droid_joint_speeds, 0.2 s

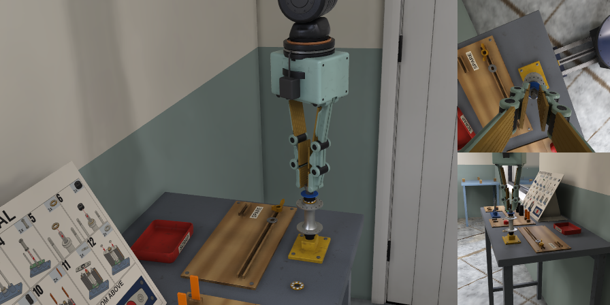R joints 7 36 107 0 38 112, 763 -93 163, 0 0 -100, -87 49 0, 16. Torso joints 164. Camera 548 862 612, 34 -86 -37, -94 -35 -6

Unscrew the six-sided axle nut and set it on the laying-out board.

[0.00, 0.00, 0.00, 0.00, 0.00, 0.00, 0.95, 0.000]
